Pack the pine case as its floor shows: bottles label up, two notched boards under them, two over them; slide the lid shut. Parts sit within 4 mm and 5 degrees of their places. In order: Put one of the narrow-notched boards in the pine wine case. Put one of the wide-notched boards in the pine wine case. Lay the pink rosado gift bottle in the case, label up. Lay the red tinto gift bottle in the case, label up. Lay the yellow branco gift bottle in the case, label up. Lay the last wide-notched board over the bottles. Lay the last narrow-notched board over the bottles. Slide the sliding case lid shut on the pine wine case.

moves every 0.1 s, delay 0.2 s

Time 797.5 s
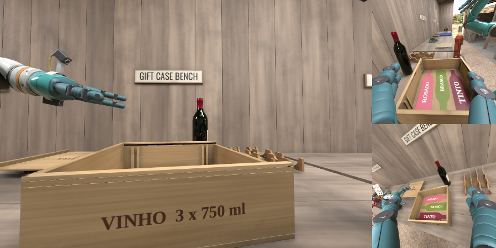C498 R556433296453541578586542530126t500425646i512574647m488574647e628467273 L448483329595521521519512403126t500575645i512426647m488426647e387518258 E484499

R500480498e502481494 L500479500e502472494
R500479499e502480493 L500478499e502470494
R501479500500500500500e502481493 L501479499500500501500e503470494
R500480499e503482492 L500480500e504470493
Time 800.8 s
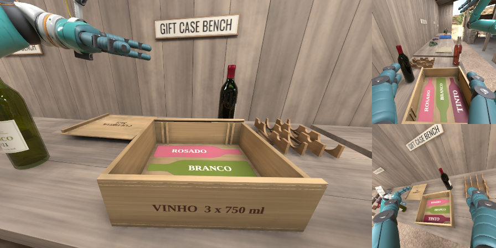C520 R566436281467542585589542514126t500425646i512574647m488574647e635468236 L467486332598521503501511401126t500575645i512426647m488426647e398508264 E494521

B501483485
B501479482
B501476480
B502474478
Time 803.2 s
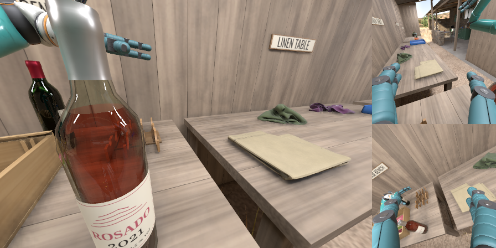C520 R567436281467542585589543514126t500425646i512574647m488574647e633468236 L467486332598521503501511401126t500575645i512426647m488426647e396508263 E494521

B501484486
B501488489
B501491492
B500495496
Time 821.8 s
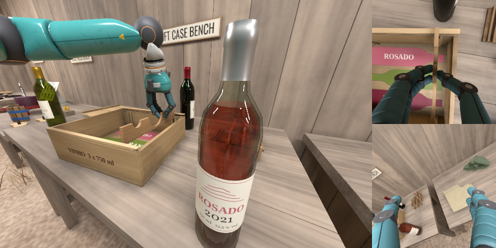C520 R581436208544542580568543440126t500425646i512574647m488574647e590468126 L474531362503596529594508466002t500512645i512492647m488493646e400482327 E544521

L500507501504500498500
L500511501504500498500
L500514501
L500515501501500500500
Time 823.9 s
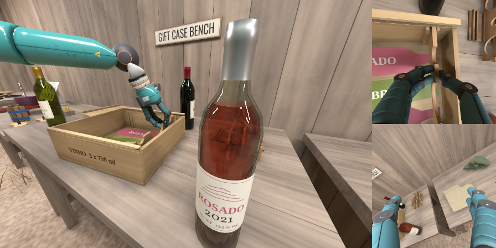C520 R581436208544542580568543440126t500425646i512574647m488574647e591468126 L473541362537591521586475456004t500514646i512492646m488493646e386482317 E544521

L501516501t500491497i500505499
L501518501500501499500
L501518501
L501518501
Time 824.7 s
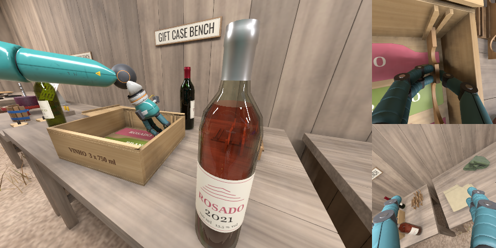C520 R581436208544542580568543440126t500425646i512574647m488574647e590468126 L473552363543589518584469455005t500514646i512491647m488493646e384489315 E544521

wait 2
Lt500496498i500503499m500501500
L500501500t500501500i500501500m500501500
Lt500501500i500498500m500499500
L500499500t500502500i500497500m500497500
L498496499t500503500i500496500m500496500
L496492499t500505499i500493500m500493500
L495484499t500502499
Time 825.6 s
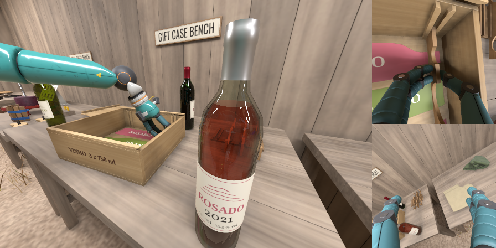C520 R581436208544542580568543440126t500425646i512574647m488574647e590468126 L473553363543589518584469455009t500516647i512490647m488491646e384490315 E544521

L495475500t500500499i500497500
L497466504
L501460508t500499500
L506457510500500501500t500499500
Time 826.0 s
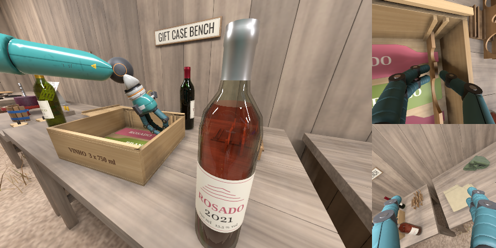C520 R581436208544542580568543440126t500425646i512574647m488574647e590468126 L471546363543589518584469455018t500519646i512484647m488485646e382484314 E544521

L512457512
L523461511502499502500e522499517
L533467509503499503500e531509522
L542475509504499503500
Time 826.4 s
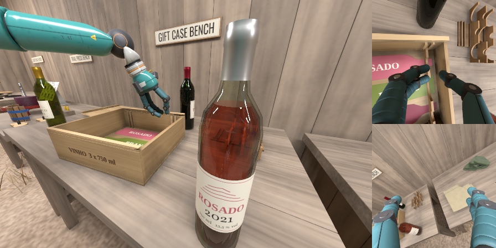C520 R581436208544542580568543440126t500425646i512574647m488574647e590468126 L474527367542589518584470455017t500518646i512484647m488484646e385475317 E544521

L548483508505499504500
L554490508506499505500
L561497508507499505500
L565506508507499505500
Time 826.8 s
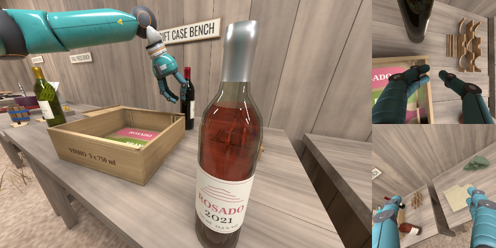C520 R581436208544542580568542440126t500425646i512574647m488574647e590468126 L491517370537590524586477455017t500518646i512484647m488484646e402481328 E544521

L563514508507499505500
L558521508506499505500
L551528507506499504500
L545533506505499503500
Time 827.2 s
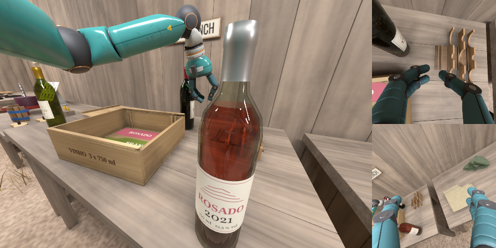C520 R581436208544542580568542440126t500425646i512574647m488574647e590468126 L517519374529590533588488455017t500518646i512484647m488484646e431487335 E544521

L540535506505499503500
L533531506504499503500
L524523504503499501500
L514514502502500500500
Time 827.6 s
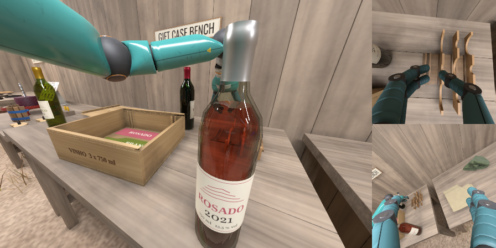C520 R581436208544542580568542440126t500425646i512574647m488574647e590468126 L537532377522589539589498455017t500518646i512484647m488484646e454492333 E544521

L505507501501500500500
hold
hold
hold
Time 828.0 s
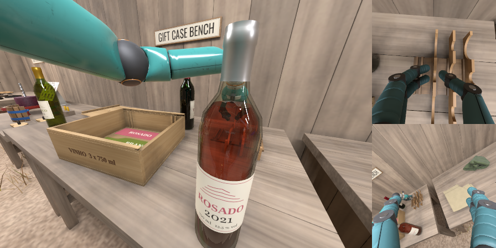C520 R581436208544542580568543440126t500425646i512574647m488574647e590468126 L544539378520588542590501456017t500518646i512484647m488484646e462493330 E544521

hold
L501506502t500503500i500497500m500496501
L503512504
L505519507t500502500m500497500
L505522509500500499500
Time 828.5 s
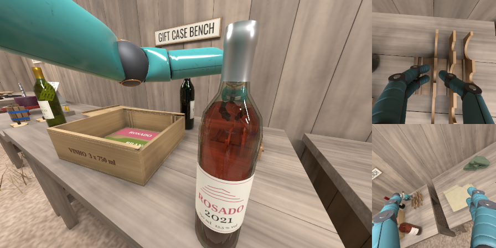C520 R581436208544542580568543440126t500425646i512574647m488574647e590468126 L545540379520588542590500456018t500519646i512483647m488483646e462494330 E544521

L505520509
L504516508
L503511505
L501507503
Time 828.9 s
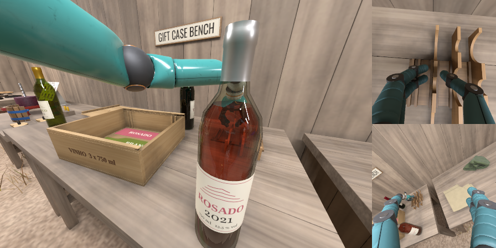C520 R581436208544542580568543440126t500425646i512574647m488574647e590468126 L547549382521588542590500456023t500521646i512481647m488481646e466497328 E544521

L501503502
hold
hold
hold
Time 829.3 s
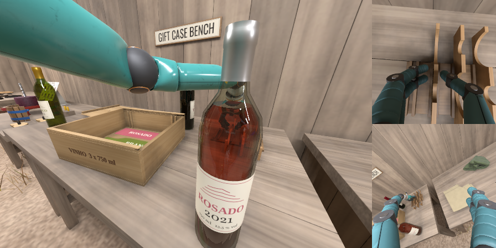C520 R581436208544542580568543440126t500425646i512574647m488574647e590468126 L547552384521588542590500456023t500521646i512481647m488481646e468497327 E544521

Lt500494500i500506500m500504500
L500501500
Lt500494500i500506500m500505500
Lt500494499i500506499m500505500
Lt500494500i500506500m500505500
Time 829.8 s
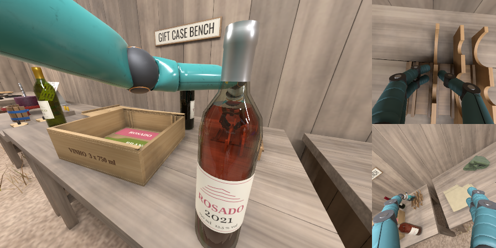C520 R581436208544542580568543440126t500425646i512574647m488574647e590468126 L548552384521588542590500456014t500516646i512485647m488484646e468497327 E544521

Lt500495500i500506500m500505500
Lt500501500i500500499m500505500
Li500500499m500505500
Lt500494498i500505498m500502499
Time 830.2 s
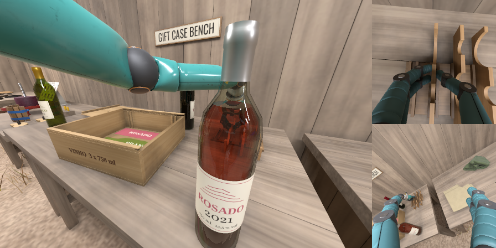C520 R581436208544542580568543440126t500425646i512574647m488574647e590468126 L548552384521588542590500456005t500512646i512489648m488489647e468497327 E544521

Lt500487495i500510497m500505497
Lt500482492i500513495m500509495
Lt500482492i500515494m500511495
Lt500483492
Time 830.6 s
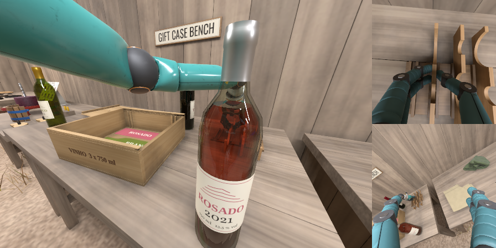C520 R581436208544542580568543440126t500425646i512574647m488574647e590468126 L548552384521588542590500456003t500511646i512490647m488490646e468497327 E544521

hold
L500501501
hold
hold
hold
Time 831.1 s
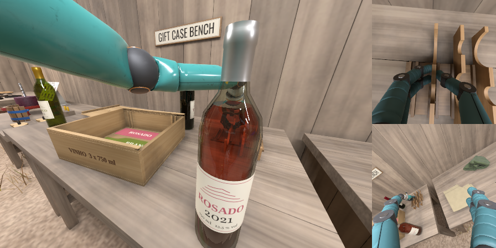C520 R581436208544542580568543440126t500425646i512574647m488574647e590468126 L548552384521588542590500456002t500510645i512490647m488491646e468497327 E544521

hold
L499500500
L499499500
hold
L500497500
L500493500
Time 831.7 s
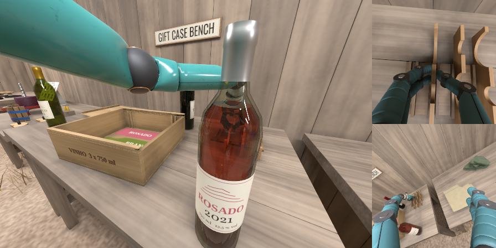C520 R581436208544542580568543440126t500425646i512574647m488574647e590468126 L548552384521588542590500456002t500510645i512490647m488491646e468498327 E544521

L501488500
L500481500
L500473499
L499466498e497489505
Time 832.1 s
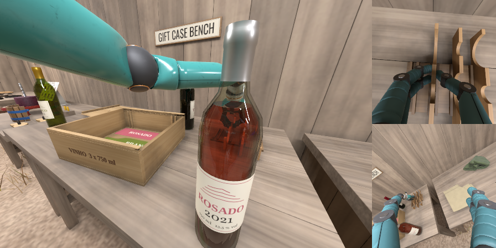C520 R581436208544542580568543440126t500425646i512574647m488574647e590468126 L548549384521588542590500456002t500510645i512491647m488490646e468496327 E544521

L496464492
L490463483
L486463474
L481466466
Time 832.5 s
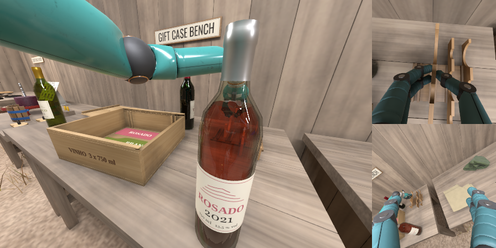C520 R581436208544542580568543440126t500425646i512574647m488574647e590468126 L547536382521588542590500456002t500510645i512491647m488490646e465492330 E544521

L478469461
L478470459
L479471460499500501500
L480471463t500484492i500515493
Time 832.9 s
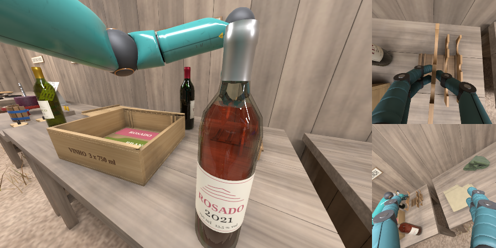C520 R581436208544542580568543440126t500425646i512574647m488574647e590468126 L539520368521588543590500456002t500510645i512491647m488490646e455487334 E544521

L483476469e490486503
L488484479e491483503
L493492488e494485502
L498497495
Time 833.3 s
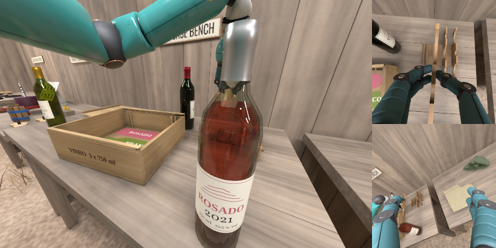C520 R581436208544542580568543440126t500425646i512574647m488574647e590468126 L531508353521588543590500456002t500510645i512491647m488490646e449483336 E544521

hold
hold
hold
L500500500
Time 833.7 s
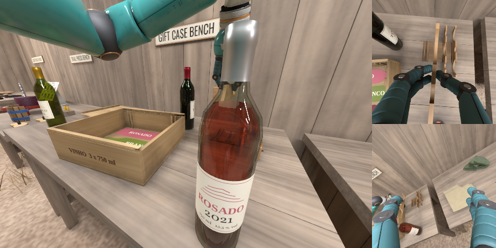C520 R581436208544542580568543440126t500425646i512574647m488574647e590468126 L529506350521588542590500456002t500510645i512491647m488490646e447479336 E544521

B499502501
B498506503
B496511506
B494515508
B492519510
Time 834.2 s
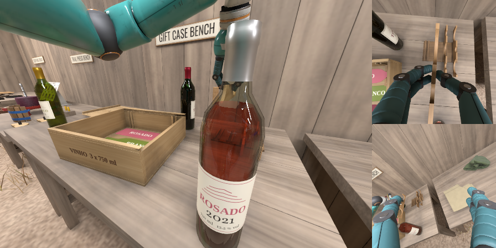C520 R582436208544542580568543440126t500425646i512574647m488574647e590468126 L529506350521588542590500456002t500510645i512491647m488490646e447479336 E544521

B491522512
B490525514
B489528516
B487531518
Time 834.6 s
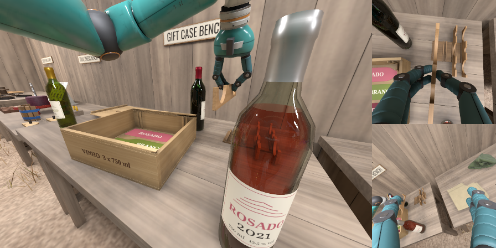C520 R581436208544542580568543440126t500425646i512574647m488574647e590468126 L529506350521588542590500456002t500510645i512491647m488490646e447479336 E544521

B486534519
B486535519
Lt500485493i500516492 B485536520
B485537521
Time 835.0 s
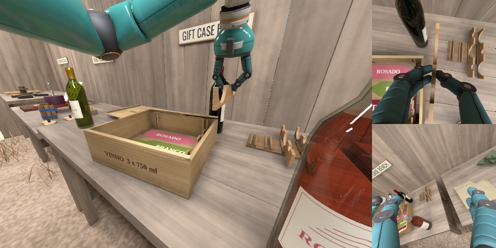C520 R581436208544542580568543440126t500425646i512574647m488574647e590468126 L529506350521588542590500456002t500510645i512491647m488490646e447479336 E544521

B485538521
B485538520
B485537520
B485535520
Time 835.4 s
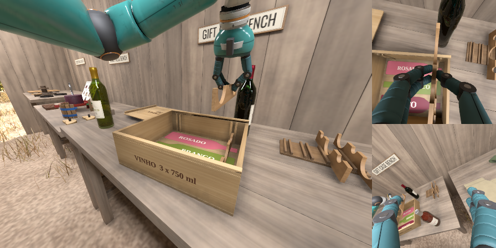C520 R581436208544542580568543440126t500425646i512574647m488574647e590468126 L529506350521588542590500456002t500510646i512491646m488490646e447479336 E544521

B486533519
B487531517
B488530516
B489527515
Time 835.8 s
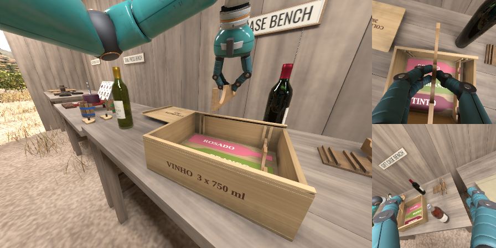C520 R581436208544542580568543440126t500425646i512574647m488574647e590468126 L529506350521588542590500456002t500510646i512491646m488490646e447479336 E544521

B491523513
B493519511
B494516508
B495512506
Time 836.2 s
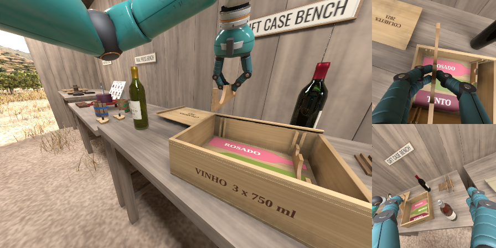C520 R581436208544542580568542440126t500425646i512574647m488574647e591468125 L529506350521588542590500456002t500510646i512491646m488490646e447479336 E544521

B497507504
hold
hold
hold
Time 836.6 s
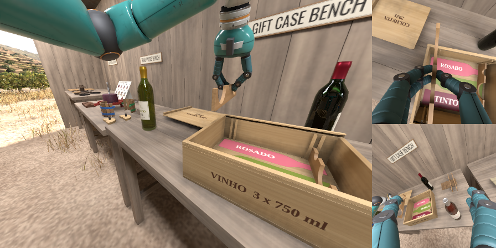C520 R581436208544542580568542440126t500425646i512574647m488574647e591468125 L529506350521588542590500456002t500510646i512491646m488490646e447479336 E544521

hold
hold
hold
hold
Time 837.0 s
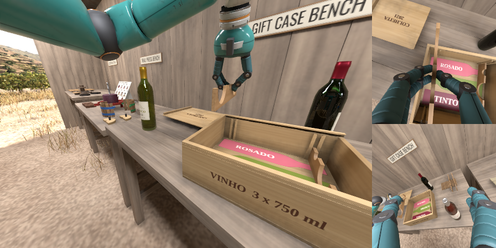C520 R581436208544542580568543440126t500425646i512574647m488574647e590468126 L529506350521588542590500456002t500510646i512491646m488490646e447479336 E544521

hold
hold
hold
L500507500498502501500
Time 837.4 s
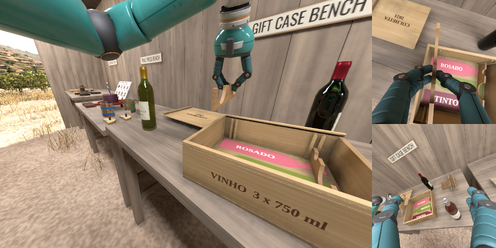C520 R581436208544542580568543440126t500425646i512574647m488574647e590468126 L529506350521588542590500456002t500510646i512491646m488490646e447479336 E544521

L500515500496505502500
L500524501494508504500
L500528501493509504500
L500524501494507504500
